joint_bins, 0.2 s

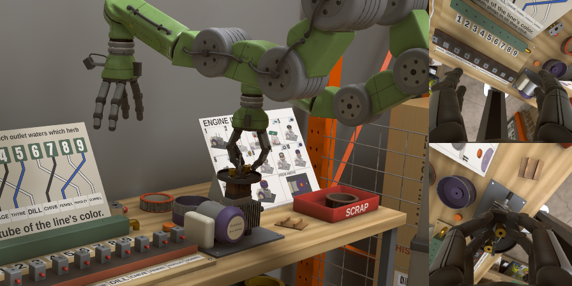R joints 12 -29 74 62 129 136 -76, 440 -276 194, 0 0 -100, -98 -21 0, 22, tips 18 -20 147, 18 19 146, -18 20 146, -18 -21 147. L joints -15 34 51 25 125 142 -122, 628 51 332, 0 0 -100, 14 -99 0, 126, tips 18 74 147, 18 -74 147, -18 -74 147, -18 74 147. Torso joints 846. Base. Camera -265 1408 635, 42 -88 -21, -90 -44 5

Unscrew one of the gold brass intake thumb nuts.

129 128 113 149 121 139 209 46 128 128 128 128 128 128 128 128 128 128 129 127 128 128 128 128 128 128 128 255 128 128 128 128 128 128 128 128 128 128 128 128 128 128 128 128
